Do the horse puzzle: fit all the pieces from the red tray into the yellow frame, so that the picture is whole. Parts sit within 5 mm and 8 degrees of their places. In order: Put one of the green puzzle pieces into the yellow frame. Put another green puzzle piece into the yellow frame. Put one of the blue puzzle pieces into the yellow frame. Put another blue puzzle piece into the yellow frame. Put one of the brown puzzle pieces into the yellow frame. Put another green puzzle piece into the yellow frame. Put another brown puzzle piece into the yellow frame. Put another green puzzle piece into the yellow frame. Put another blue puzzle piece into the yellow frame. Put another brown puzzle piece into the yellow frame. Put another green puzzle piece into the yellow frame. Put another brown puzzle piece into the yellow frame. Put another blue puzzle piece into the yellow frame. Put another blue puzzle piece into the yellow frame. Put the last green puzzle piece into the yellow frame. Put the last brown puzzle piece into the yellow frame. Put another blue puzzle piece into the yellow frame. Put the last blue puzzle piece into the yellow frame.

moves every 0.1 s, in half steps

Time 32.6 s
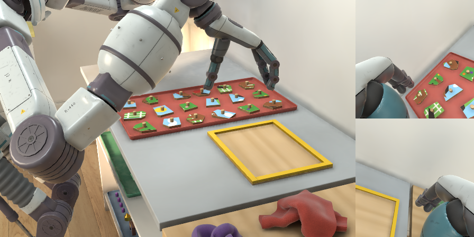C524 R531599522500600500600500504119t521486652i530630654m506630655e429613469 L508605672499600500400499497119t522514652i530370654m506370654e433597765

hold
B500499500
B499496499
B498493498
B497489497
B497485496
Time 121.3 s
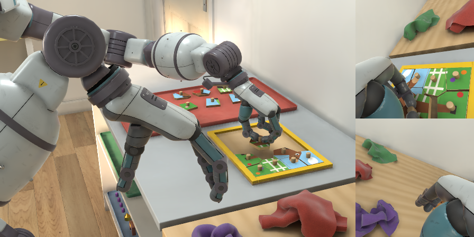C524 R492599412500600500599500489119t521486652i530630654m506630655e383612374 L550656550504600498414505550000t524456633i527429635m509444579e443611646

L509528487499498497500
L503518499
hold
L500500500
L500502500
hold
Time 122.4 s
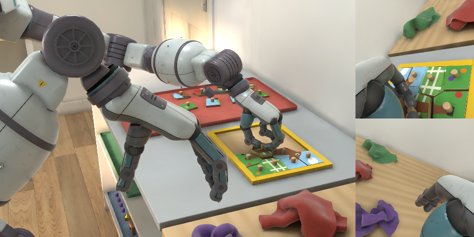C524 R492599412500600500599500489119t521486652i530630654m506630655e383613374 L551660549506600497413506549000t524456633i527429635m509444579e443614644

L501512498
L500510496
L501508494
L502506492
hold
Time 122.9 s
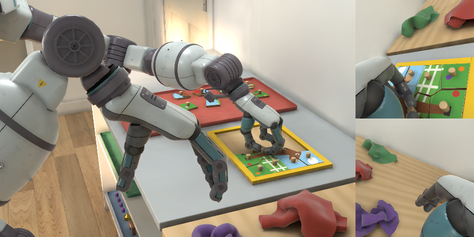C524 R492599412500600500599500489119t521486652i530630654m506630655e383613374 L551662548506600497413507549000t523456632i527429635m509444579e443615643

L502502496
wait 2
Lt502494498i501506497
Lt501498499i501502499
Lt500501500i500499500
L500502500
L500498500t500501500
L500492500t500501500i500499500
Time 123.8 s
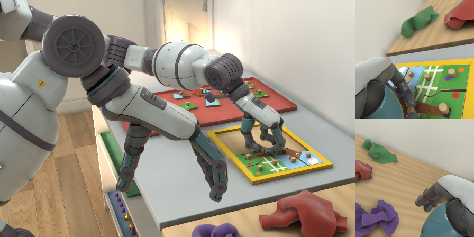C524 R492599412500600500599500489119t521486652i530630654m506630655e383613374 L551662548506600497413506549001t523457633i527428635m509444579e443615643

L500482500t500503500i499497500
L499472502500498500500t501507501i499493500m500501504
L491464511499494502500m500502508
L482462524499488502500t501503500m500502509e492480527
L462472548500480500500i500499500m500501509
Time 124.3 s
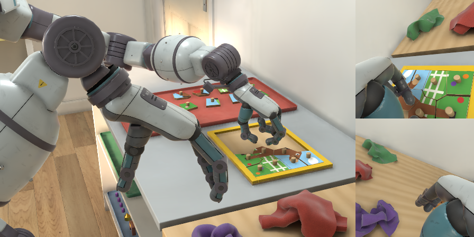C524 R492599412500600500599500489119t521486652i530630654m506630655e383613374 L549655550505600497411506544010t524464633i526421635m509446586e443612646

L446484569499470502500t500499500
L437496577499464502500m500500504
L438498580501462503500
L437502582501462503500
L437500582501462503500
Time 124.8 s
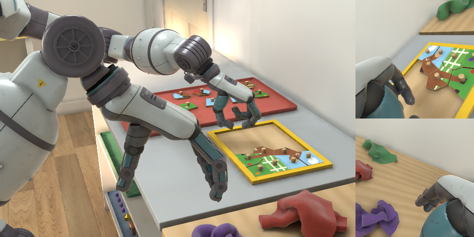C524 R492599412500600500599500489119t521486652i530630654m506630655e383613374 L535652568506600498402506517009t524463633i526420635m509446592e428611662

L435500581501462503500e445478554
L437500582501462503500e445474554
L437500582501462503500e445474550
L435502581501462503500e447472546
L437500582501462503500
